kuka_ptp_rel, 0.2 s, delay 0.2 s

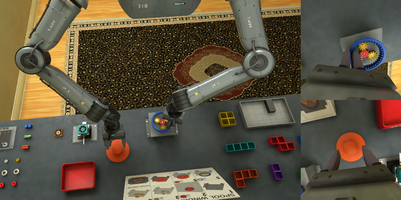R joints 50 47 -96 95 -35 -40 -62, 449 -241 866, 35 0 -94, 0 -100 0, 68. L joints 68 13 -115 90 -56 -25 -41, 377 37 884, 8 -3 -100, -42 -91 -1, 11. Torso joints 687. Base. Camera 768 -125 1942, -45 6 -89, 10 99 1

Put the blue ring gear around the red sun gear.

L: PTP_REL {A1 -0.16, A2 -0.07, A3 -0.33, A4 -0.45, A5 0.57, A6 0.13, A7 -1.13}
L: GRIP(5.9)
